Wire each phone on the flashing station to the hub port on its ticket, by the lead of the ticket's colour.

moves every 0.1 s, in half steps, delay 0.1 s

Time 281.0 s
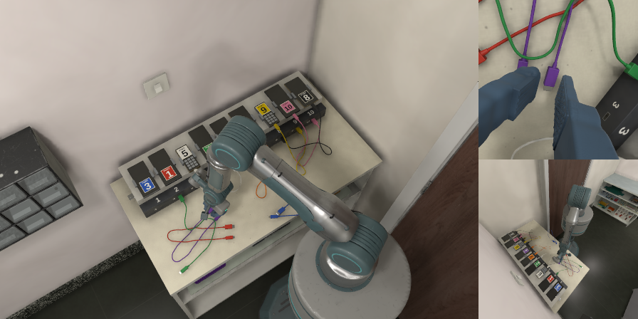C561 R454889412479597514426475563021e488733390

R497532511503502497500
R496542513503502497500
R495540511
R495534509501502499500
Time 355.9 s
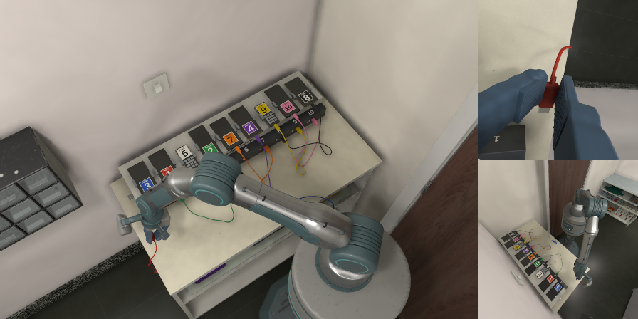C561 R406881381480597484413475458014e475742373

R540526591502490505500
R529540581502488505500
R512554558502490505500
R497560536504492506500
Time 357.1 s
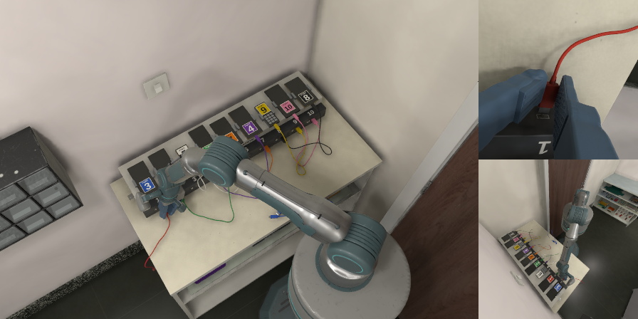C561 R411895408475596485420471447014e477756390

R501496503
R497496505501498503500
R497496505500498504500
R497496505497500505500
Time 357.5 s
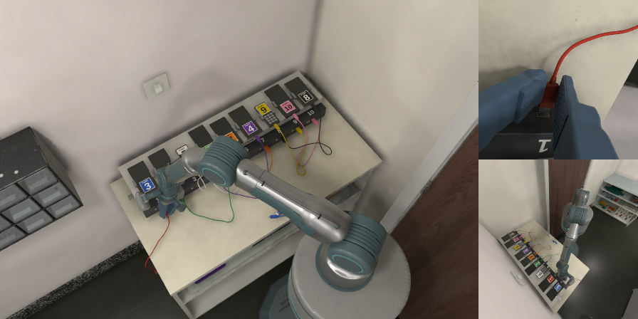C561 R411895408475596485420471447014e477756390

R498496508497500505500
R497496510497500505500
R496498509498500504500
R493498514498500504500
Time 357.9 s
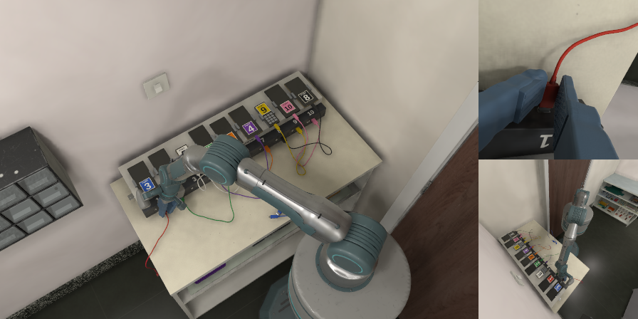C561 R410895409472594483422467447014e478757392

R490498517
R487498523500500504500
R483498527503500504500
R480498533506500501500
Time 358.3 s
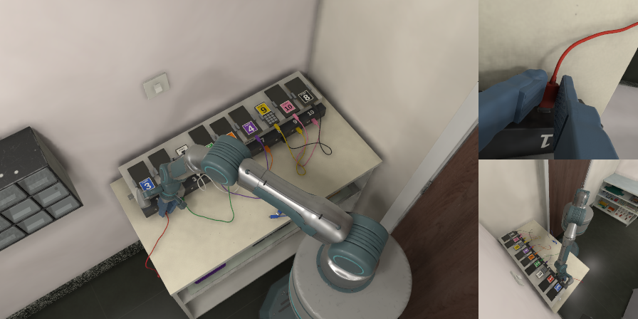C561 R410895409471594481422466448013e478758393

R478498532508500497500
R484498524507500494500
R488500521
R490500520
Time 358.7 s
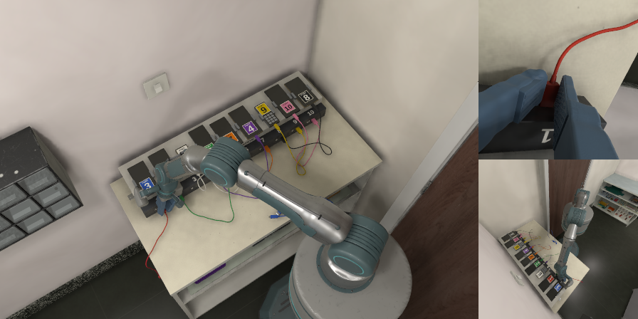C561 R409895411476595483420470448014e478759392

R496500513
R501500503505500503500
R503498499
R504498497
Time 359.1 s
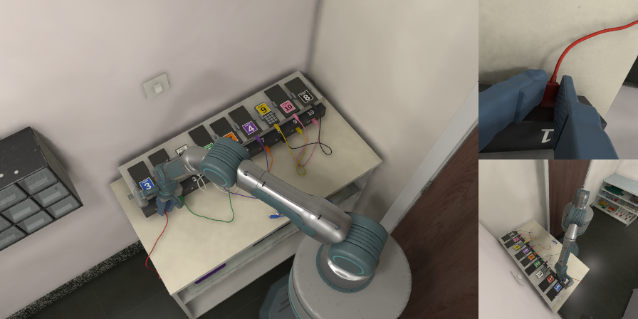C561 R409895411475595484420470447014e477758392

R505498498
hold
R505498498
hold
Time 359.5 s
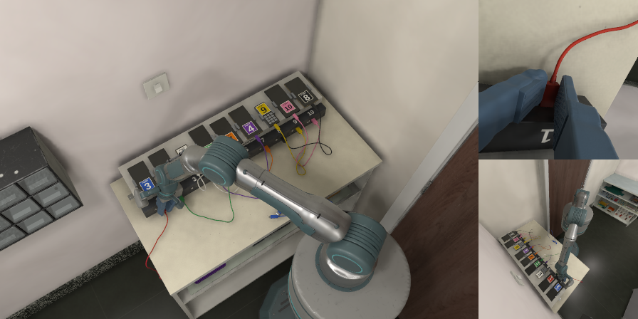C561 R409895411474595485421470447014e478757391

hold
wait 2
R504498495501500498510
R504498495501500498507
hold
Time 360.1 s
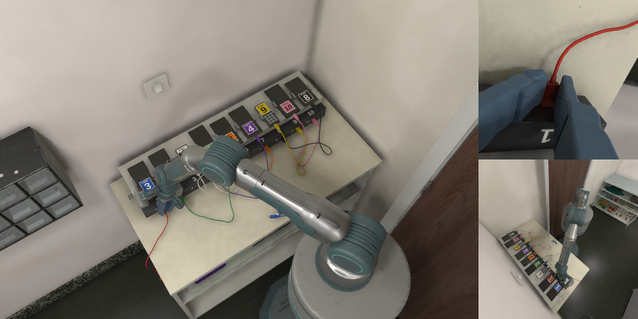C561 R409895411474596485421470447014e478757391

hold
hold
R503496499
R504492497502498501500
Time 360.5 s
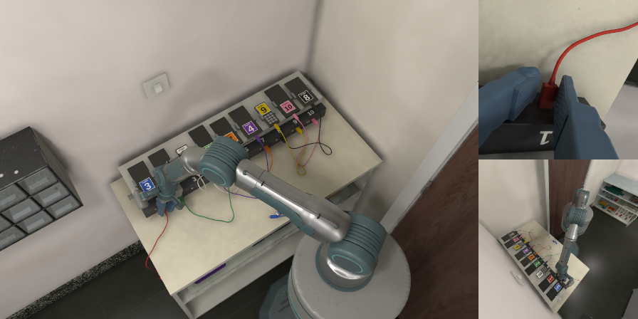C561 R409895410475596485420471447021e477757391

R508478497506494501500
R514458494512488499500
R519434489517482498500
R527416485523476499500
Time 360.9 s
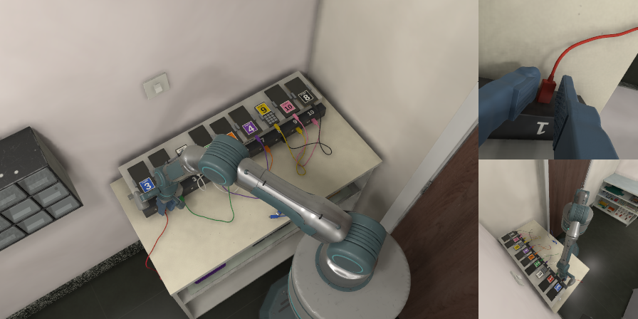C561 R411890409476596489424474441021e478753389

R540404485532468498500
R560412488536460498500
R581438500535454495500
R600468509531452495500
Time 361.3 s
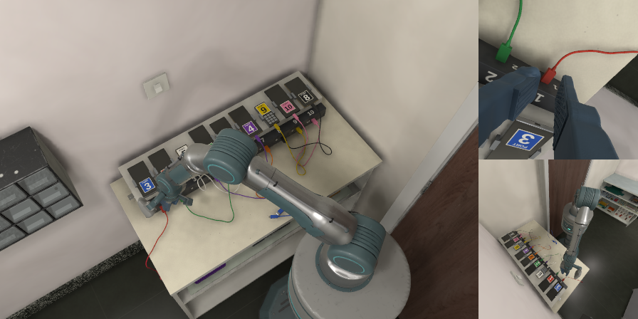C561 R420872407477597505441490420021e483732381

R611488514526452495500
R615496512520452498500
R618500511517452499500
R619500513515454500500
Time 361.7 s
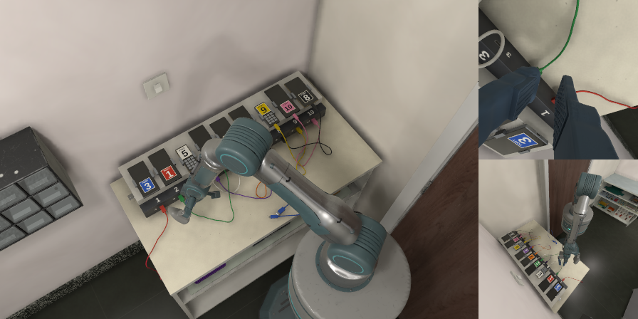C561 R442870409475596514472507404021e492721381

R616498514513458502500
R613498512506464504500
R610498510500470508500
R608500508493476513500
